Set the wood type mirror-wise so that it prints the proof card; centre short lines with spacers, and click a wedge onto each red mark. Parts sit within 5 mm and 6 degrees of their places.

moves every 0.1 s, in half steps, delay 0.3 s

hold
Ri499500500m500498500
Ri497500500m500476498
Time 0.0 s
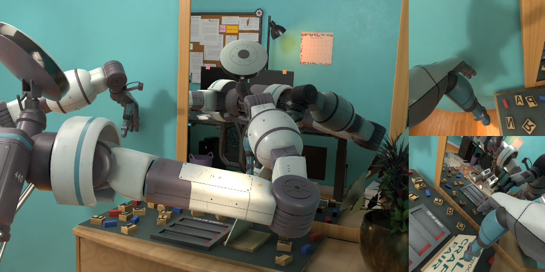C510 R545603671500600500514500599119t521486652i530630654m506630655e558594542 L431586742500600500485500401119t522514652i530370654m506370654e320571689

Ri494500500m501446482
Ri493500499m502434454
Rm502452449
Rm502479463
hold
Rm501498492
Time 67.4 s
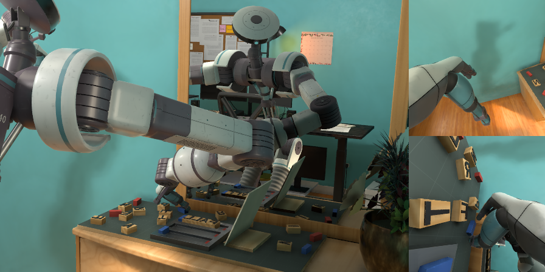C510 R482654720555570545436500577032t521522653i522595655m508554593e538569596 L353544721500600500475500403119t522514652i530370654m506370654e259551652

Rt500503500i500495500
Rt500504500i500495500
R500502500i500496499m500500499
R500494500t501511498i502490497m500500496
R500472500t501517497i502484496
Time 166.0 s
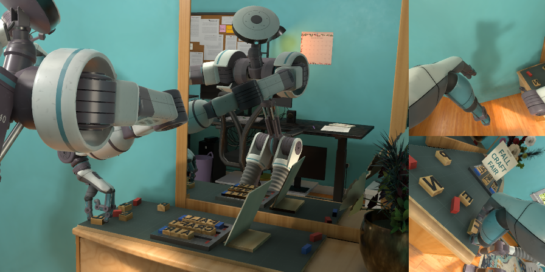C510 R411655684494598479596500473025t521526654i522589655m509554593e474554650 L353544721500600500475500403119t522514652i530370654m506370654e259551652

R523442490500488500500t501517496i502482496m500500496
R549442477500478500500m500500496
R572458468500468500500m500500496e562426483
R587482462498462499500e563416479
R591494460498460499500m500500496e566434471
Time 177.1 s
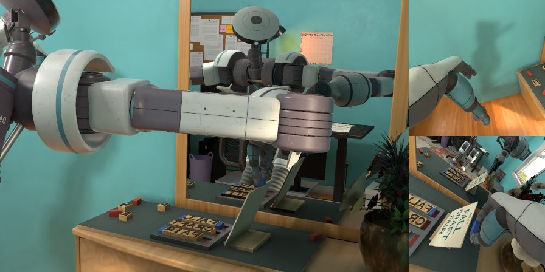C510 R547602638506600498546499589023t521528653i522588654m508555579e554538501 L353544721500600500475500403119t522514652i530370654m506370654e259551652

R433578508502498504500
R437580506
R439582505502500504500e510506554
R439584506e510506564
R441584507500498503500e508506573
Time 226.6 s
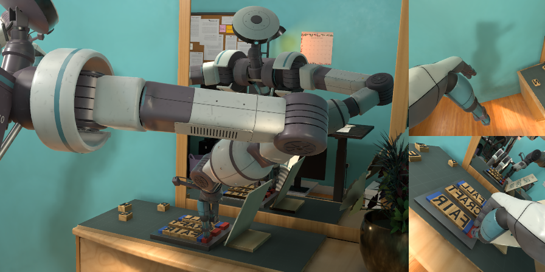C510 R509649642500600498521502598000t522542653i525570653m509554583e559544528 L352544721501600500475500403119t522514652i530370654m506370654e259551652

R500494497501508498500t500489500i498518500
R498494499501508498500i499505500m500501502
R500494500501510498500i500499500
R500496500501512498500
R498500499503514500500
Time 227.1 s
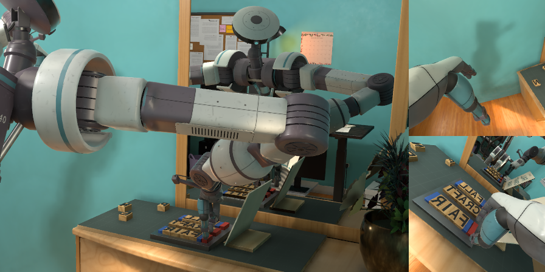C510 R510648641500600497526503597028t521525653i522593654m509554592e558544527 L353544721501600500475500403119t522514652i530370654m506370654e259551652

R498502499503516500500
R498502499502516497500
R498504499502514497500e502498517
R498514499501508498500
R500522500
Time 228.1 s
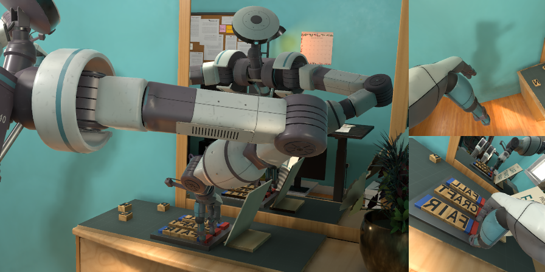C510 R509650641502600500543499590030t521523653i522592654m509555593e559545532 L353544722500600500475500403119t522514652i530370654m506370654e259551652

hold
hold
R500506500t500503500i500497500
Rt500504500i500496500
Ri500496500
Rt501504500i500501500
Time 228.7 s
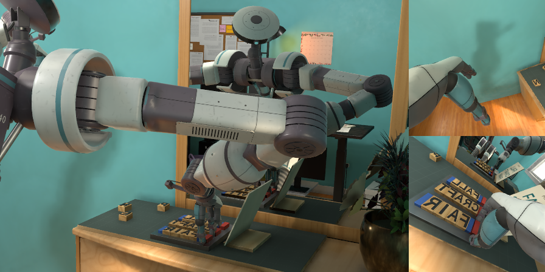C510 R509652641501600500543499590030t521523653i522592654m509555593e559545532 L353544721501600500475500403119t522514652i530370654m506370654e259551652

Rt501505500
hold
hold
Rt501505500
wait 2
Rt500505500
Rt500501500i500499500
Rt500503500i500497500m500499497
Rm500499496
Rt500504499i500497499
Rt501505499i501497499m500500496
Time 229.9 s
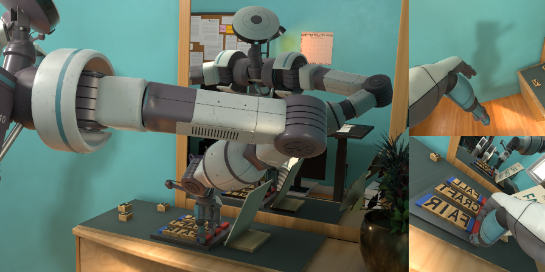C510 R509652640501600500543499590025t521528653i522592655m509555593e559545532 L353544721501600500475500403119t522514652i530370654m506370654e259551652

hold
Ri500497500m500501497
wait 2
R503504500
R503500500
R502496501
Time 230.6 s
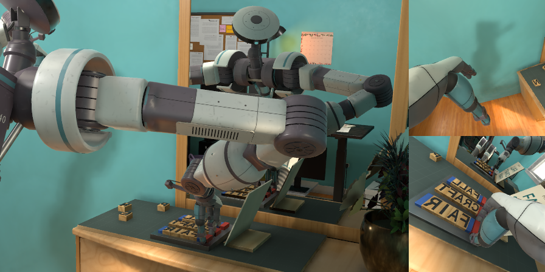C510 R509652641501600500543499590024t521528653i522590654m509555586e559545532 L353544721501600500475500403119t522514652i530370654m506370654e259551652

R500490500
R500488500
R500492500
hold
Ri500499500
hold
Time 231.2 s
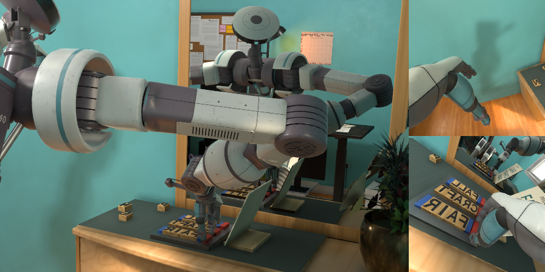C510 R509650641502600501543499590022t522530653i522588654m509555586e559545531 L353544721501600500475500403119t522514652i530370654m506370654e259551652

R502496504
R504484511t500498500i500502500m500499503
R515482530t499494500i499504500m500499506
R526490554t499493500i499505500m500500507
R530498565
R528502561i500501500
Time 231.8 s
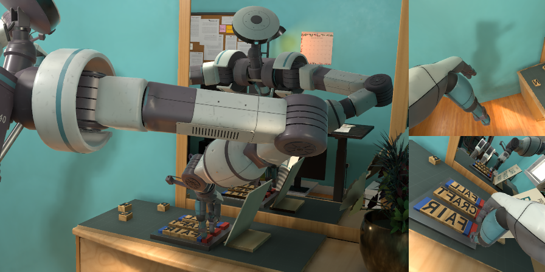C510 R510648642502600501543499590021t522530653i522588654m509554587e559545531 L353544721501600500475500403119t522514652i530370654m506370654e259551652

R520508542
R508516519
R502522501
R500520497
R498516499e498500512
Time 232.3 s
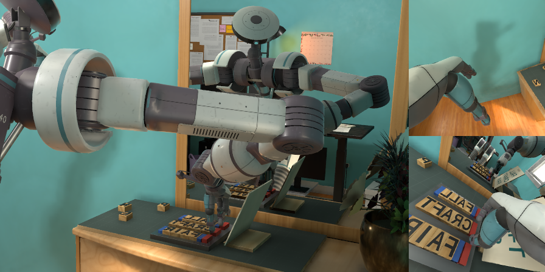C510 R517649656501600500543499590029t521524653i522592654m509555593e559546540 L353544722500600500475500403119t522514652i530370654m506370654e259551652

R500512500
R500508500t501498501
Rt501499501
hold
hold
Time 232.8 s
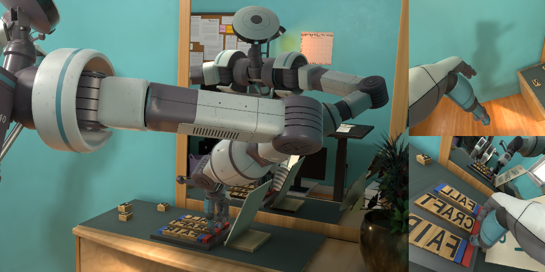C510 R517652656502600501543499590029t521524653i522592654m509555593e559546542 L353544721501600500475500403119t522514652i530370654m506370654e259551652

Rt501502500i500498500
Rt501504500i500496500
R501510498
Rt501504500i500496500
Rt501504500i500501500
R500510500t501505500
hold
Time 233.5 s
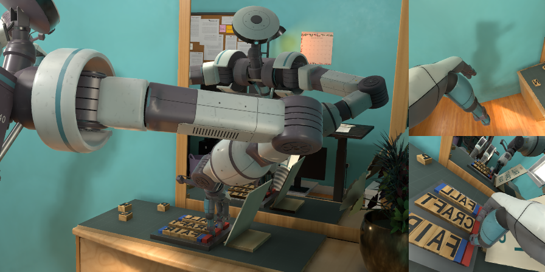C510 R516652656501600500543499590026t521526653i522590655m509555593e559546542 L352544721501600500475500403119t522514652i530370654m506370654e259551652

Rt501505500
Rt501505500
hold
Rt501506500
hold
hold
Rt502507499
hold
hold
Rt501504499i500497500m500500499
Rt501505499m500500496
hold
Rm500500496
Rm500500496
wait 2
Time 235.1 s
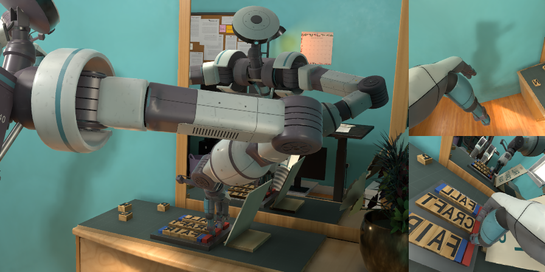C510 R516652656501600500543499590025t520527653i522590655m509555590e559546542 L352544721501600500475500403119t522514652i530370654m506370654e259551652

hold
R503508500
R503504500
R502500501
R502494501
R502490501
hold
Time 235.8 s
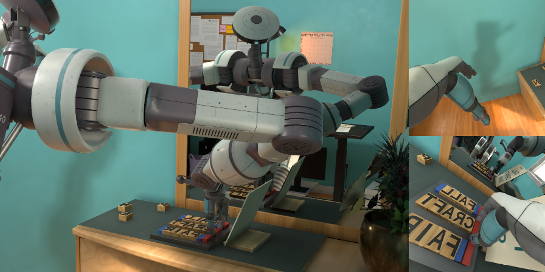C510 R516652656501600500543499590025t520528653i522590655m509555586e559546542 L352544721501600500475500403119t522514652i530370654m506370654e259551652

hold
R500500500
hold
R502494504t501503500
R504480508t501499500i500501500m500500503
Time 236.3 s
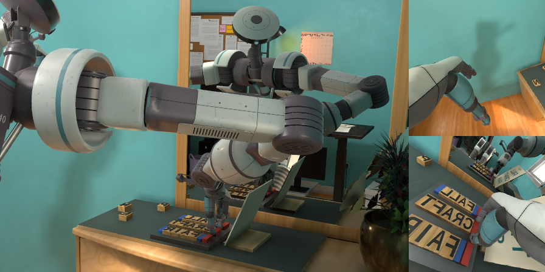C510 R516650656502600501543499590022t521529653i522589655m509555586e559546541 L353544721501600500475500403119t522514652i530370654m506370654e259551652

R513478526t501495500i500503500m499500506
R526488554t500493500m499500507
R532498569m500500503
R530502562m500500502e496500543
R519508543501500498500e497502533
R509516517e498504519
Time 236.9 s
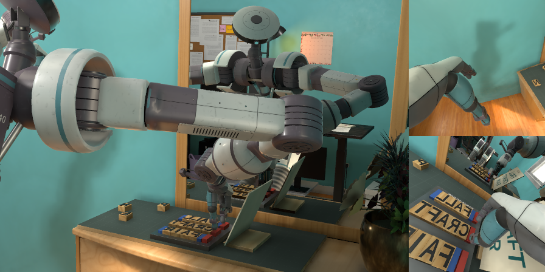C510 R519647662502600501543499590027t522526653i522591655m508554591e558546544 L353544721501600500475500403119t522514652i530370654m506370654e259551652

R500522500
R501518498
R500516500
R500512500
R498508499
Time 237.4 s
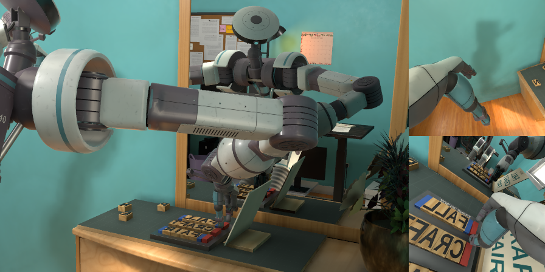C510 R524650671502600501543499590029t521524653i522592655m508554593e558547552 L353544722500600500475500403119t522514652i530370654m506370654e259551652

hold
hold
R500506500
Rt501498501
Rt501503501i500497500
Rt500504500i500495500
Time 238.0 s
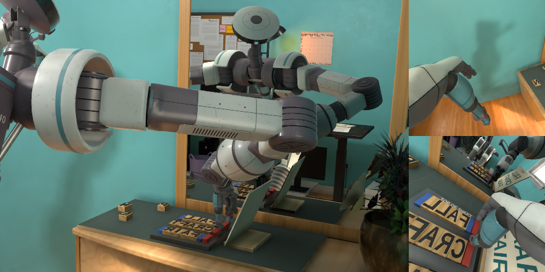C510 R524652671502600501543498590028t521525653i522592655m508554593e558548553 L353544721501600500475500403119t522514652i530370654m506370654e259551652

Rt500505500
R500508500t500506500i500495500
Rt501506500i500500499
hold
Rt501503499i500497499
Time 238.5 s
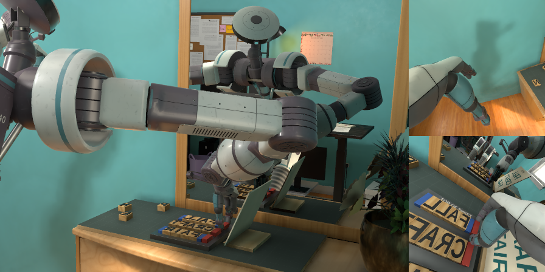C510 R524652671502600501543499590026t520525654i522589655m508554593e558547553 L353544721501600500475500403119t522514652i530370654m506370654e259551652

Rt501505499i501494500m500500497
Rm500499496
Rm500499496
Rm500500496
hold
Rm500501497
hold
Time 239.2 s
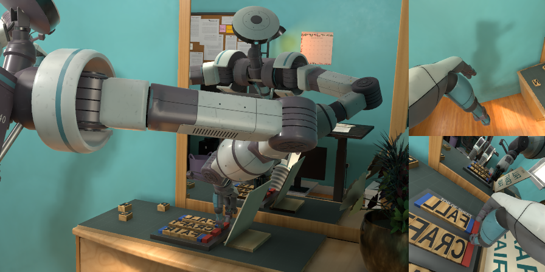C510 R524652672502600501543499590024t520526653i523588655m508554589e558548553 L353544721501600500475500403119t522514652i530370654m506370654e259551652

R501506498
R501502498
R500496500
R498490499
R498488499
hold
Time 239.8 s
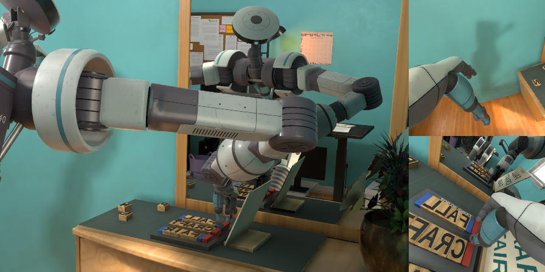C510 R524652672502600501543498590025t521526653i523588655m508555585e558548552 L353544721501600500475500403119t522514652i530370654m506370654e259551652

hold
Ri500497500
Rt500502500
R501492498t500501500i500499500m500500501
R502472497t500493500i499507500m500500503
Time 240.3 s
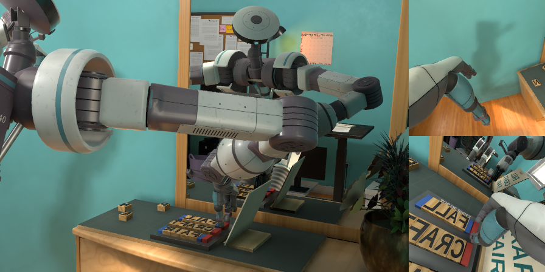C510 R524650671502600501543498590020t521530653i523585654m508555585e558547552 L353544721501600500475500403119t522514652i530370654m506370654e259551652

R507448488t500485500i499516500m500501504
R514428470500500503500t500483500i499517500m500502504
R520420455m500500505
R525422446502500504500
R528426443
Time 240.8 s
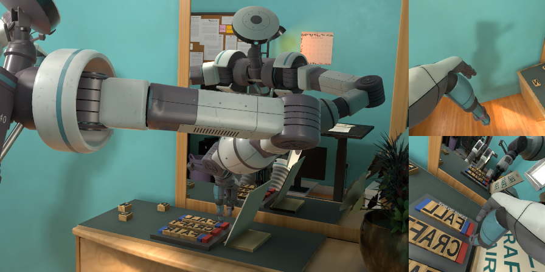C510 R525642669502600501543498590034t521521653i522595655m508555589e558545548 L353544722501600500475500403119t522514652i530370654m506370654e259551652

R529428441500498503500
R532428441
R534430441499500502500
R537432440
R540434440497500500500
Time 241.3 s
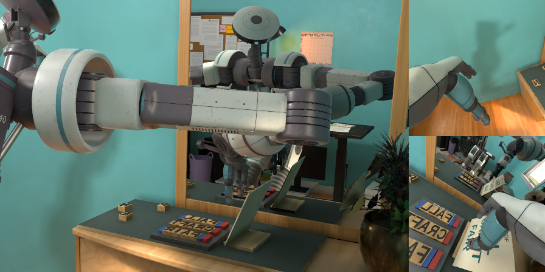C510 R532621654500600503542498591046t521513653i522603655m508555593e559539525 L353544721501600500475500403119t522514652i530370654m506370654e259551652

R540438440496500499500e480502423 Le500498500
R540442443497502498500
R537448450
R531458458497500498500
R521472473
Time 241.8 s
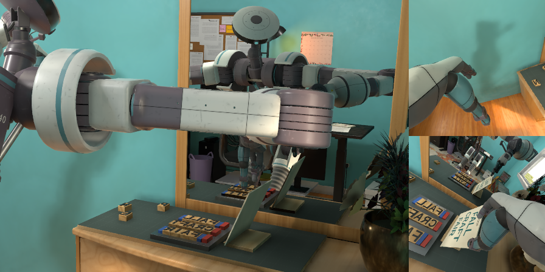C510 R541605639500600501543499590046t521512653i522603655m508555593e554537502 L353544721501600500475500403119t522514652i530370654m506370654e259551652

R509490489
hold
hold
hold
hold
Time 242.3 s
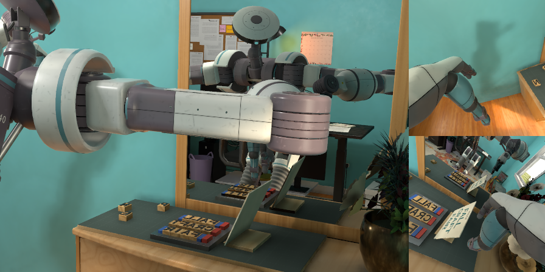C510 R548595630501600501543499590046t521512653i522603655m508555593e550537491 L353544721501600500475500403119t522514652i530370654m506370654e258551652

R500498500
R501498498
hold
hold
hold
hold
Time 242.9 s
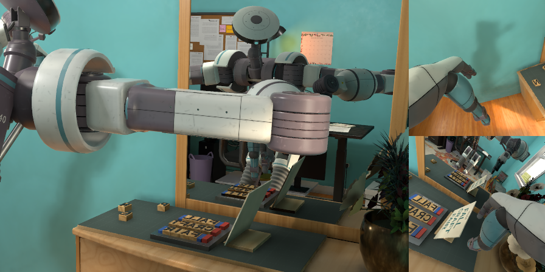C510 R548595630501600500543499590046t521512653i522603655m508555593e550537491 L353544721501600500475500403119t522514652i530370654m506370654e259551652

hold
hold
hold
hold
hold
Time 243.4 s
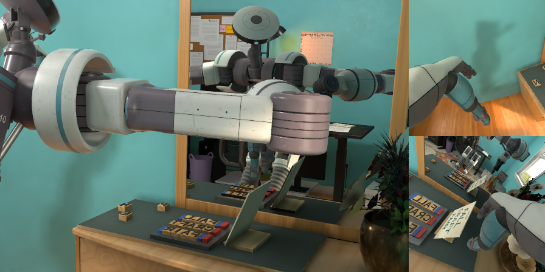C510 R548595630501600500543499590046t521512653i522603655m508555593e550537491 L353544721501600500475500403119t522514652i530370654m506370654e259551652

hold
hold
hold
hold
hold
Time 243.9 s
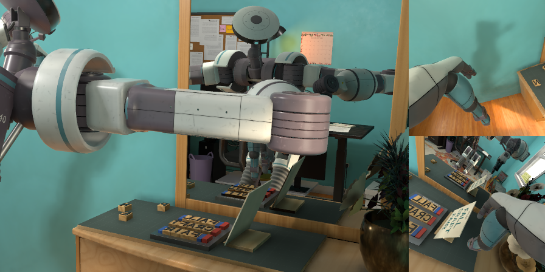C510 R548595630501600500543499590046t521512653i522603655m508555593e550537491 L353544722501600500475500403119t522514652i530370654m506370654e259551652

done
